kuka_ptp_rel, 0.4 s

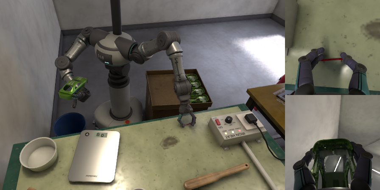R joints 68 11 72 82 111 -89 34, 423 15 813, 70 18 69, -25 97 0, 64, tips 0 -38 96, 8 37 97, -8 38 97. L joints 169 41 -52 94 -30 -12 92, 240 574 774, 35 45 -82, 67 -73 -12, 31, tips 0 21 96, 8 -21 97, -8 -21 96. Torso joints 104. Camera 819 663 1491, -62 -35 -70, -52 85 3

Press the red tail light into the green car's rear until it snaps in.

R: GRIP(49.1)
L: PTP_REL {A1 0.74, A2 -3.74, A3 -2.58, A4 6.58, A5 0.89, A6 3.88, A7 1.25}
L: GRIP(30.8)
